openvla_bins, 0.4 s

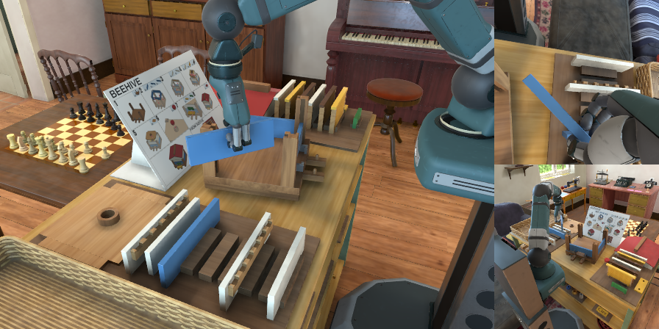R -44 -78 822, -27 39 88, 36 89 -29, 1, tips 20 57 116, 23 72 94, 5 75 99. Base. Camera 611, 0 -85 -53

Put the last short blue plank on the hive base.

146 90 156 128 177 160 0 128 128 128 128 128 128 128 128 128 128 128 128
